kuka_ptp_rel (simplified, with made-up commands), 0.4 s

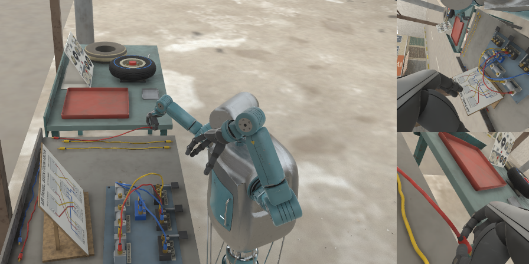R joints -20 47 73 88 31 -87 27, 179 -774 902, 0 7 -100, 18 -98 -7, 1, tips 15 35 105, 20 58 107, 7 45 62. L joints 149 54 -70 83 125 -102 -49, 388 277 1392, 58 5 -81, 0 100 6, 96, tips 15 12 123, 21 -106 124, 4 -106 125. Torso joints 264. Base. Camera 895 1330 2153, -37 -79 -49, -92 39 7

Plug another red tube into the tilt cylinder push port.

R: PTP_REL {A1 3.52, A2 -2.50, A3 8.23, A4 1.85, A5 13.51, A6 -2.98, A7 -6.72}
R: GRIP(0.0)
R: SET_thumb({thumb_x -1.9, thumb_y -9.4, thumb_z 5.3})
R: SET_index({index_x -1.3, index_y 7.5, index_z 5.8})
R: SET_middle({middle_x 0.0, middle_y 1.0, middle_z -1.6})
